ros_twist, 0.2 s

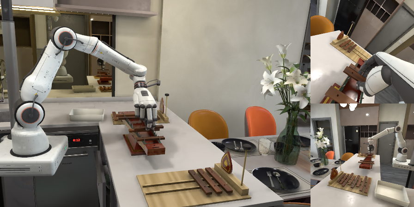R 601 95 164, 3 -5 -100, 21 -98 5, 19, tips 21 47 176, 33 87 178, 9 88 177, -15 61 79, -31 60 73. Base. Camera 477 -1143 589, 12 96 -24, 99 -11 5

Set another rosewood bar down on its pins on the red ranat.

twist: {linear: {x: -0.009, y: 0.028, z: -0.023}, angular: {x: -0.02, y: 0.01, z: -0.11}}
gripper: {position: 0.005}
thumb: {thumb_x: 0.000, thumb_y: 0.000, thumb_z: 0.000}
index: {index_x: 0.000, index_y: 0.000, index_z: 0.000}
middle: {middle_x: 0.000, middle_y: 0.000, middle_z: 0.000}
ring: {ring_x: 0.000, ring_y: 0.000, ring_z: 0.000}
little: {little_x: 0.000, little_y: 0.000, little_z: 0.000}
cmd_vel: {linear: {x: 0.000, y: 0.000}, angular: {z: 0.00}}
